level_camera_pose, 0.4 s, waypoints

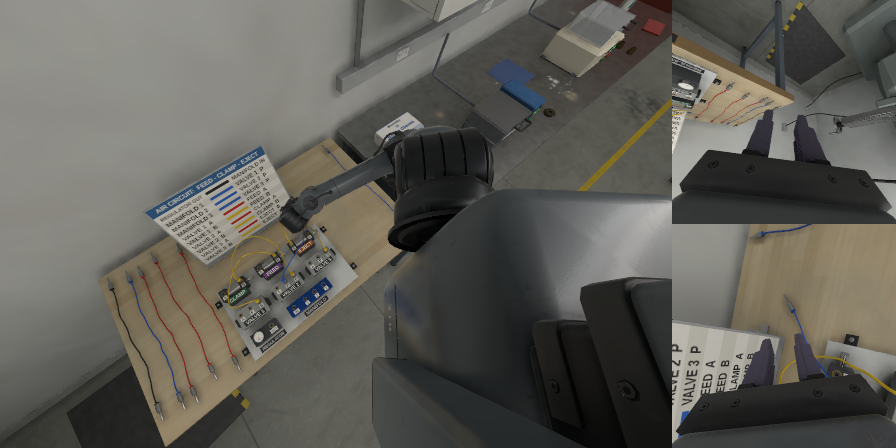R -129 815 419, -3 78 62, 82 37 -43, 31. L -155 751 -327, -68 73 5, -24 -16 -96, 31. Base. Head -87 67. Camera 966, 0 92 39, 100 0 0
R468704355497578562582537457031 L461688168432573505476484404031 B500500500 E500500

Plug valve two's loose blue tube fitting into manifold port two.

R470727368513571570598500482031
